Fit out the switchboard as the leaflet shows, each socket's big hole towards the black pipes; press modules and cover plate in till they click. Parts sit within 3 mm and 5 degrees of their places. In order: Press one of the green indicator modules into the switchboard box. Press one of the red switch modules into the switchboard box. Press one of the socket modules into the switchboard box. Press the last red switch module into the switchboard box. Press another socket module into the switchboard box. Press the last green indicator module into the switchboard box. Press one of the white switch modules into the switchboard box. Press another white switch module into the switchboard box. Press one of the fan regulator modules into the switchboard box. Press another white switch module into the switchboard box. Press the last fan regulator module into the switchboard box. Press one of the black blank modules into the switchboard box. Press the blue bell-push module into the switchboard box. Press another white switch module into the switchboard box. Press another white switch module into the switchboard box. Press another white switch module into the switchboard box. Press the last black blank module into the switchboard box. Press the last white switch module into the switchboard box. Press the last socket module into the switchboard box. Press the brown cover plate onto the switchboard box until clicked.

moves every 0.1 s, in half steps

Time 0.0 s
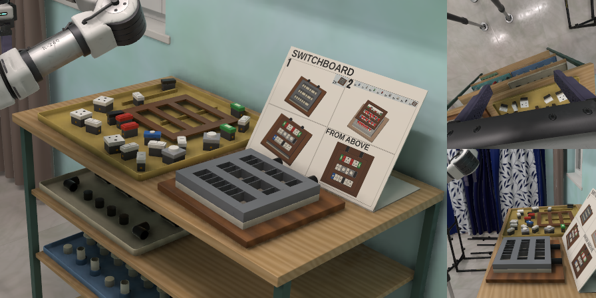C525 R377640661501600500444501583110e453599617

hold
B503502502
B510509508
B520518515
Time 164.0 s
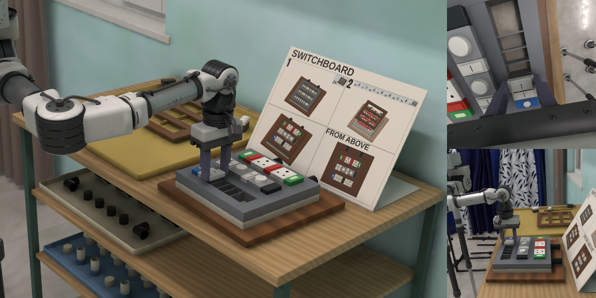C525 R504691625500600500423500436043e431641572

R499538501
hold
R499520501
R499510501
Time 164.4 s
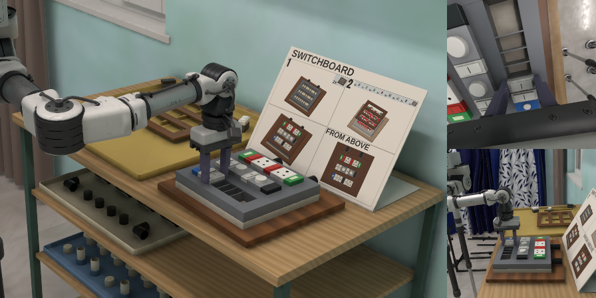C525 R504692625501600500423501436043e431641572

R499504501
R499502501
hold
hold
R499502501500500500514
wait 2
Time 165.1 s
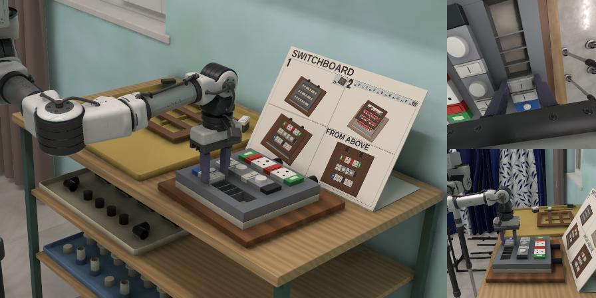C525 R504692625501600500423501436043e431641571

R499502501500500503500
hold
hold
R500494500
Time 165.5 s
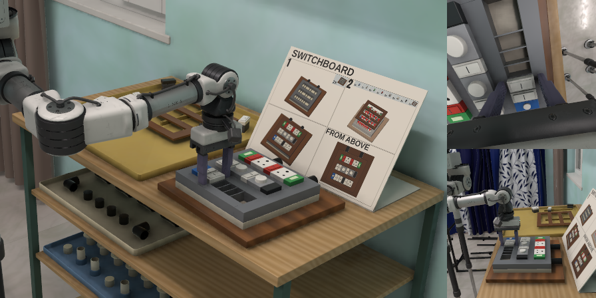C525 R503692625500600500423500436057e431641572

R500486500
R498474504
R495462513500502500500
R489460532500510500500e511476506
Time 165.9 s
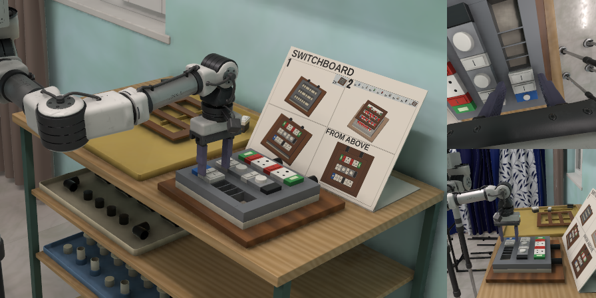C525 R503686627500600500422500437057e432639572

R477468558500520500500e515482511
R467482582500528500500e523492519
R463490596500532500500e531494526
R460498602500534500500e537498534
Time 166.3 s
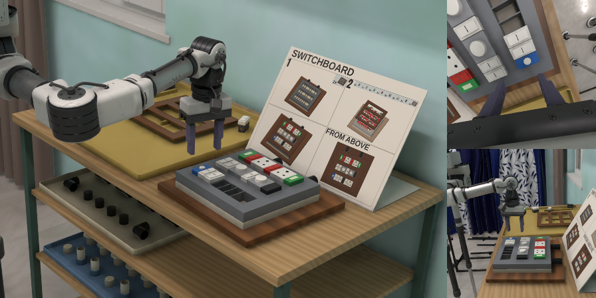C525 R496683644500600500411500455057e437636576

R458500606500534500500e542504540
R458496606500536500500e545498546
R457502604501536501500e547498552
R460500604501536501500e546496553
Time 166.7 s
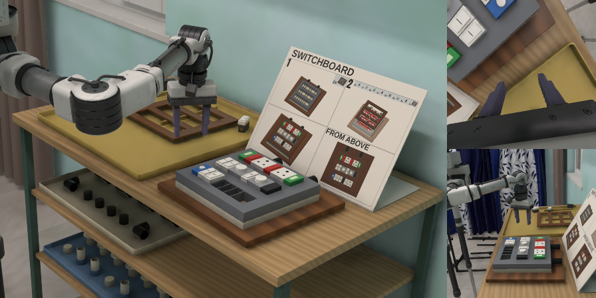C525 R487683666500600500402500479057e446636585

R458502603501536501500e547498560
R458498606500534500500e548494567
R457500604500534500500e546496574
R457500604500536500500e544498581
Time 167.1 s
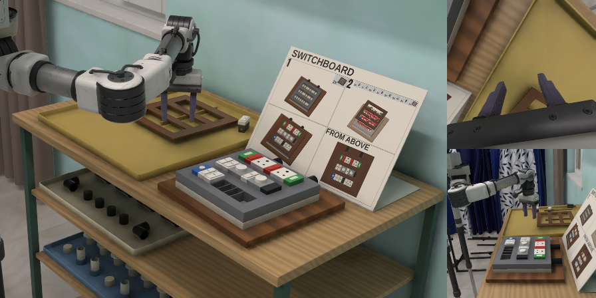C525 R478682688500600500400500504057e456635599

R457500604501536501500e540496583
R457502604501536501500e537494588
R460500604500536500500
R457500604500534500500
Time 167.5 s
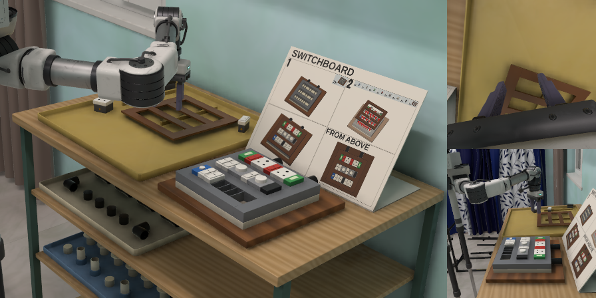C525 R470683710500600499405500530057e464633618

R457500604500534500500
R457500604501536501500e517494601
R458500603500536500500e509494602
R458500603501536499500e504494602
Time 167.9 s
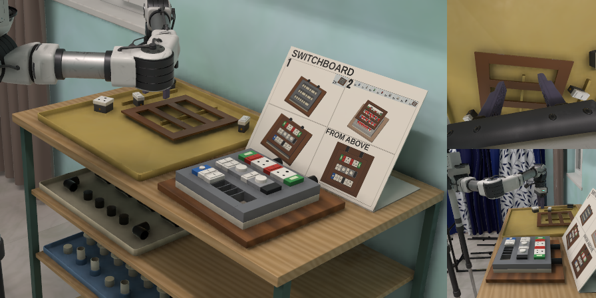C525 R461682732500600499415500553057e468632640

R457502604501534499500
R457500604501534501500
R456502603500534500500
R457506601500536500500
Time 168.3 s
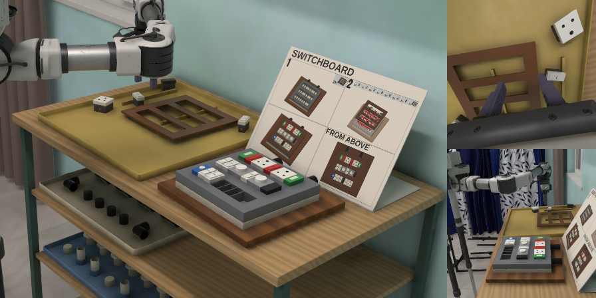C525 R452683753500600499431501573057e466633662

R459514600501534499500
R466528585501532499500e474500581
R474540564500526500500e476502560
R486542538500520500500
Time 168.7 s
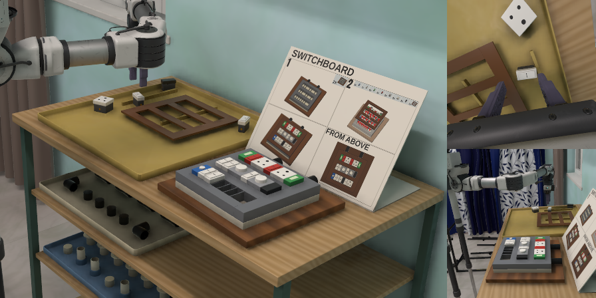C525 R446689770500600499449501586057e460633680

R494534517501514499500
R500520503
R501508499
R501504499501500501500
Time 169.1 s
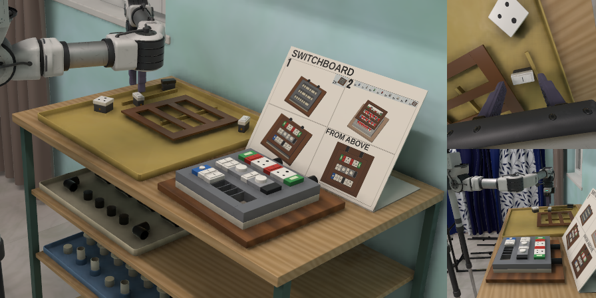C525 R445693771501600500453500588057e459636682

hold
R500500500
R501502501
R503510503
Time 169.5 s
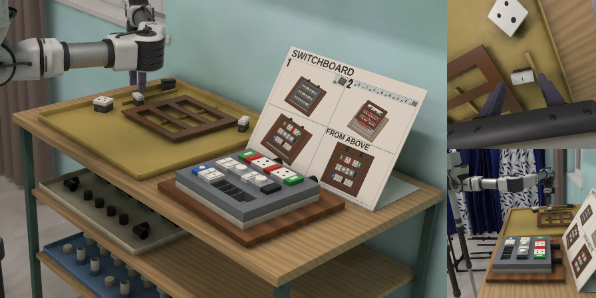C525 R446693771500600500453500588057e459636682

R504520504500502500500
R504530504
R503530503500502500500
R501526501
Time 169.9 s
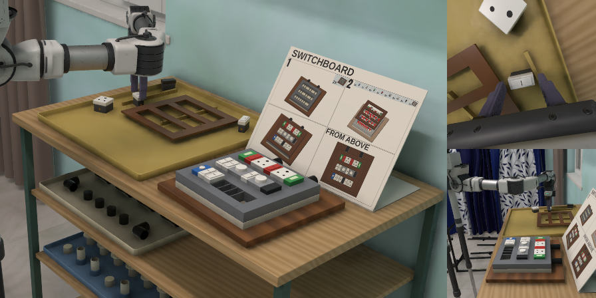C525 R446699772500600500454500589057e459639682

R500516500
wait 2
R500500500500500500460
R500500500500500500460
R500500500500500500460
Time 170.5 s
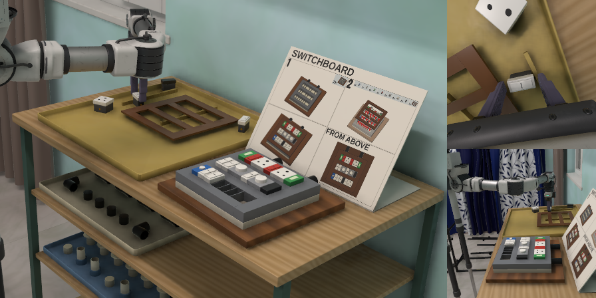C525 R446700772500600500454500589057e459640682

hold
R500500500500500500460
R500500500499500499490
R500498500499500499490
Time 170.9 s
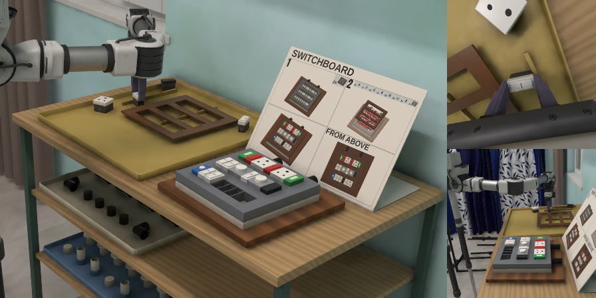C525 R446700772500600500454500589043e459640683

R500490500500500500490
R500478500
R500456500e501474501
R501436499
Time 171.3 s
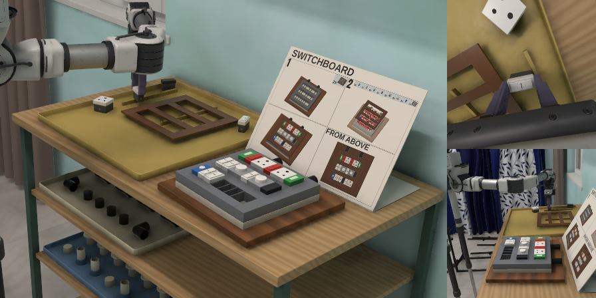C525 R446694772500600500454500589043e459638683

R505424490500494500500
R510424475500486500500
R521438449500478500500e519466456
R532454425500470500500e527476426
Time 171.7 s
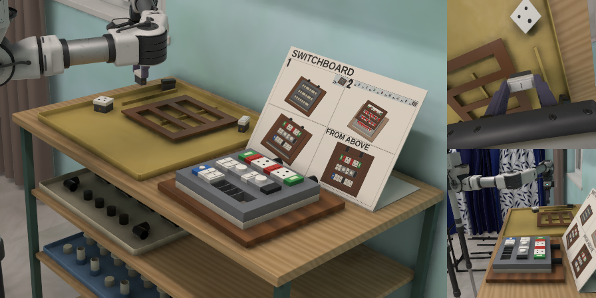C525 R449680764501600500444500583043e461630677

R540474407500468500500e530488408
R541488400499466501500e526496403
R543500396499466501500e520504400
R544498397500466500500e515506397
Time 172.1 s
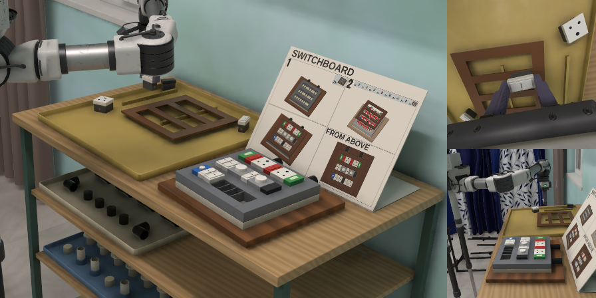C525 R458677743500600500425500566043e467629657

R543498396500466500500e509510394
R543500396500466500500e502508398
R543502396500466500500e495506396
R543502396499466501500e489506399
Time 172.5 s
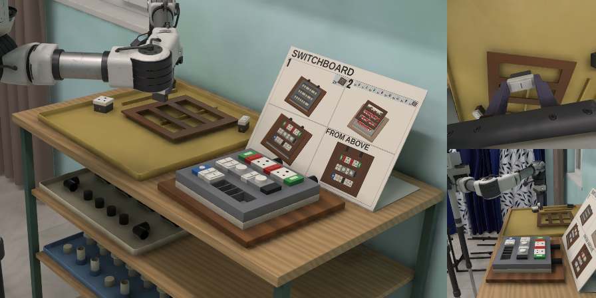C525 R466677721500600501411500546043e467631634

R544498397499466501500
R543500396499466499500
R543500396499466499500
R543500396500466500500e467504408
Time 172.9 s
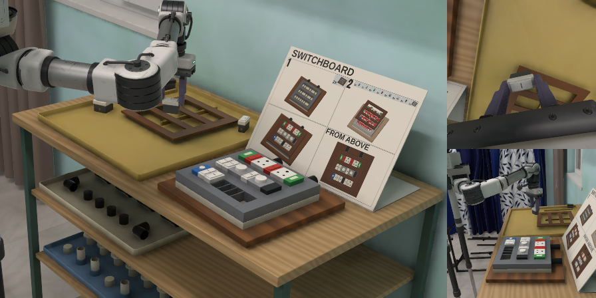C525 R475677699500600500403500522043e463634614

R543500396500466500500e462502410
R543500396499466499500
R543498396499466499500
R543500396500466500500
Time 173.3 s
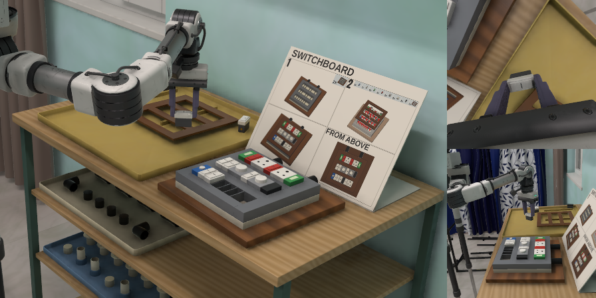C525 R484677678500600500400500498043e454635596

R543500396500466500500
R543500396500466500500
R543500396499466499500
R543500396499464499500
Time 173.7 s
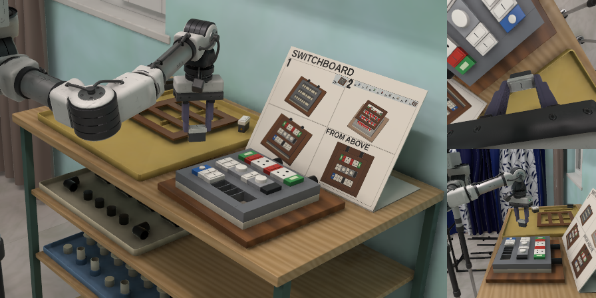C525 R493677656500600500404500473043e445638584

R543500396499464499500
R540502396500466500500e457452456
R540502398500466500500e461452460
R540502398499468499500e470480473
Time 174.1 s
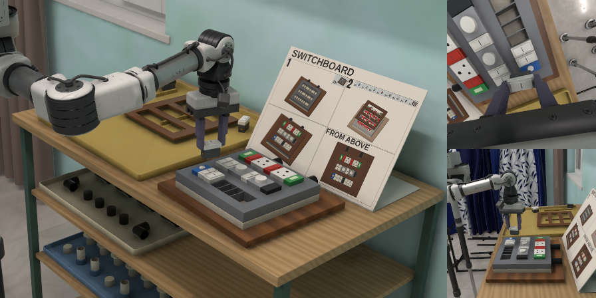C525 R502677634500600500414500450043e436632575

R535508414500472500500e478506479
R529510431500476500500e485502487
R518512454499482499500
R511512474499490499500
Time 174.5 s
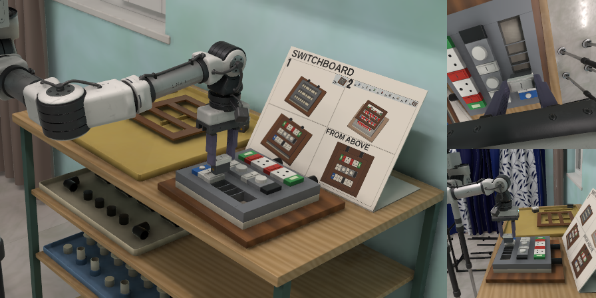C525 R507680621500600500422500437043e433633572

R505508490
R500504497
hold
R500500500
hold
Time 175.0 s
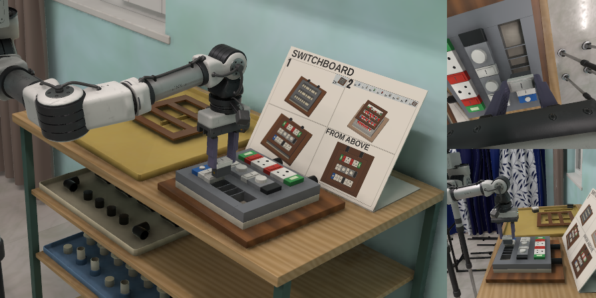C525 R507680620500600500423500437043e432634572

R501506501
R500514503
R499522501
R499526501
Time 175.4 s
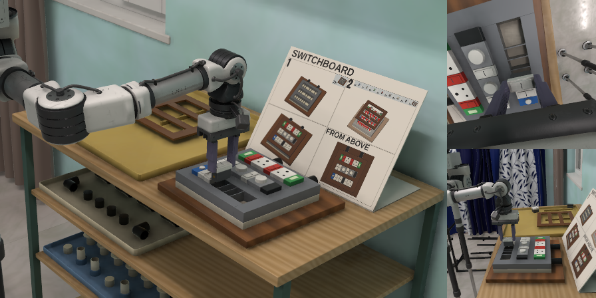C525 R507684620500600500423500437043e432636572

R500528500
R500530500
R500534500
R500534500e496514498
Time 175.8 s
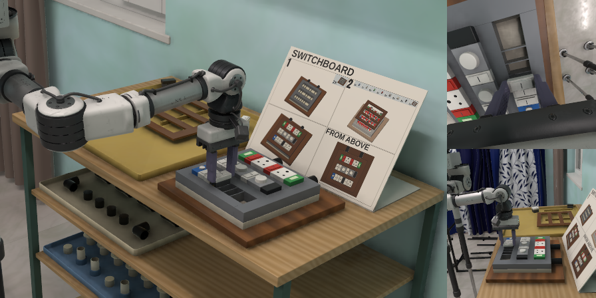C525 R507690620500600500423500437043e432639572

R500538500e496514498
R500538500e501512501
R501534501
R501524501
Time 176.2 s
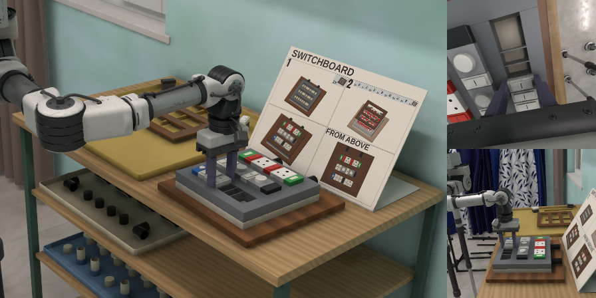C525 R507692620501600499423500437043e432640572

R500514500
R500504500
R500502500
hold
hold
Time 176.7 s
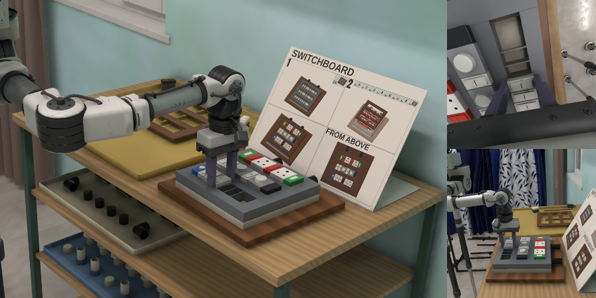C525 R507692620500600500423500437043e432640572

R500502500501498501514
hold
hold
R500500500500500500500
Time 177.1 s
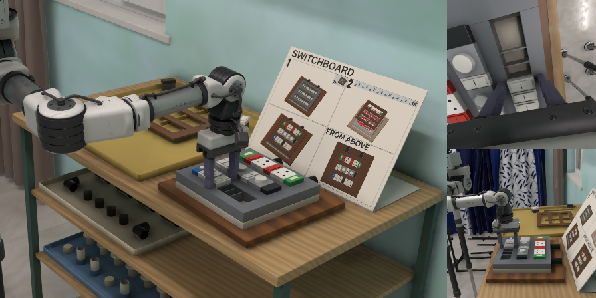C525 R507692620500600500423500436057e432640572

R500494500
R500484500
R498472507
R496460517
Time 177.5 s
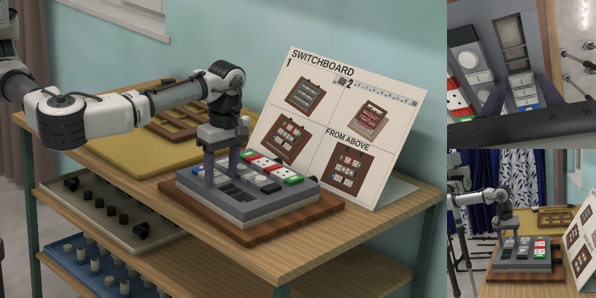C525 R507688621500600500423500436057e432639572

R493460539
R486470567501502501500e523484519
R480484594503504503500e534490528
R477492608503504503500e541494536
